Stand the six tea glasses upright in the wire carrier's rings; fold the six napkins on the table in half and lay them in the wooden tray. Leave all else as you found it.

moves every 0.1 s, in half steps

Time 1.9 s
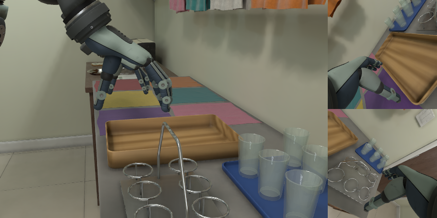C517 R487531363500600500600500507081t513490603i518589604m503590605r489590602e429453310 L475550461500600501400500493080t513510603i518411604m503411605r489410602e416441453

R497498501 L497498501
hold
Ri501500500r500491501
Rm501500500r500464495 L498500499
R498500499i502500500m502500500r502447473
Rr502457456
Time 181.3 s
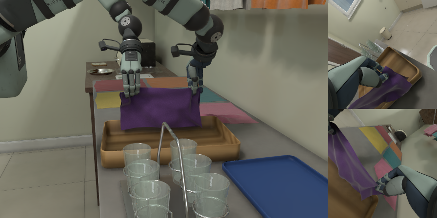C517 R520552467500600500486500599000t512533604i518540605m502540606r491535601e475475401 L475552462499600500486500599000t515461601i516449605m503463605r491465600e429455502

R497498501
L497498501
hold
R498500496 L498500496
R498502492 L498502492
R499504486e506508487 L499504486
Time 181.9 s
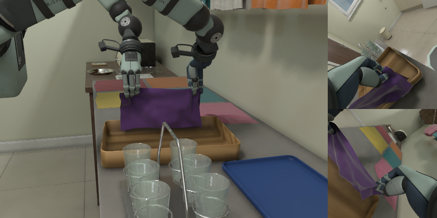C517 R520552466500600500486500599000t512533604i518540605m502540606r491535601e475475401 L475553461499600500486500599000t515461601i516449605m503463605r491465600e429455502

R501506482 L500506481
R502508478 L500508477
R502508473501500498500 L499508474
R501508472 L499508471501500498500
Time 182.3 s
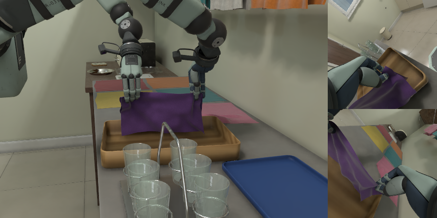C517 R521554461500600500486500599000t512533604i518540605m502540606r491535601e475475397 L476554455499600500486500599000t515461601i516449605m503463605r491465600e431457499

R501510472 L499510471
R503514472 L501514472
R504516474 L502516473
R503518476 L501516475e517520503
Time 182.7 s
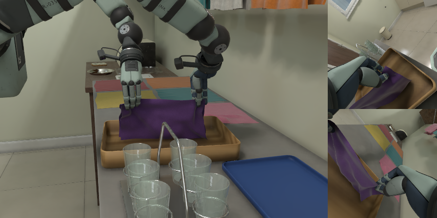C517 R522558455500600500486500599000t512533604i518540605m502540606r491535601e476476393 L477558449500600501486499599000t515461601i516449605m503463605r491465600e433459495

R500518477 L499518478
R499518478 L499518478498500499500
R499518478 L499518478e517522499
R499520478 L499520478e519524507
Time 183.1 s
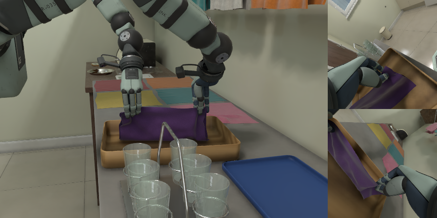C517 R523561450501600500486500599000t512533604i518540605m502540606r491535601e477478391 L477562445500600500486500599000t515461601i516449605m503463605r491465600e436463495

R501522479 L501520479e518524501
R501522479 L501520479e518526501
R501520479 L499522478e518528504
R500520481 L500522481e518526501
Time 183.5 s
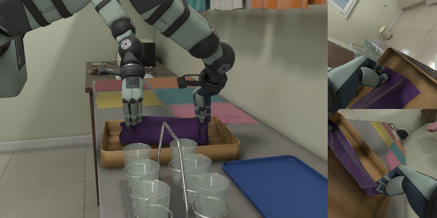C517 R523566445500600500486500599000t512533604i518540605m502540606r491535601e477481389 L478566440500600500486500599000t515461601i516449605m503463605r491465600e440468496

R500522481 L499522483e516526500
R501524482 L499522483e517530503
R500524484 L500524484e516530500
R500524484 L500524484e516532500
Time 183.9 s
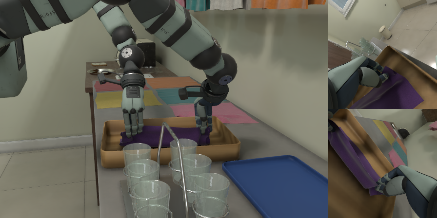C517 R524573441500600500486500599000t512533604i518540605m502540606r491535601e479484387 L479573436500600500486500599000t515461601i516449605m503463605r491465600e443473496

R501522482 L500522481e517532503
R501520479 L501520479e514530499
R499516478 L499516478e512528496
R499512478 L499512478e509526496
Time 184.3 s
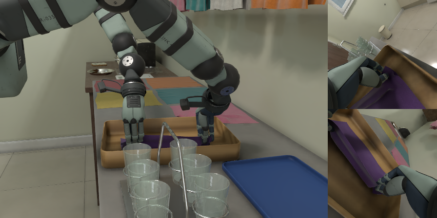C517 R525577436500600500486500599000t512533604i518540605m502540606r491535601e479487386 L479577431500600500486500599000t515461601i516449605m503463605r491465600e446479495

R500508481 L500508481e508520495
R499504486 L499504486
R499502490 L498502492
L498500496
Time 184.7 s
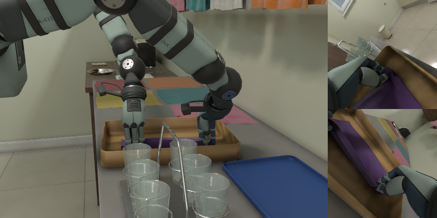C517 R525578433500600500486500599000t512533604i518540605m502540606r491535601e479488384 L480578428500600501486499599000t515461601i516449605m503463605r491465600e447482494

hold
L497498501
hold
Rt505530484m502490494 Lt501482490
R498498499500498500500t504521490i498490495m501497497r499506501 L498498499t500490494i501510496m500501497r499494501
R498496496t502502498i500507501m500508499r499514502 L498498496498500499500t498506501i501500499m500491499r499486502
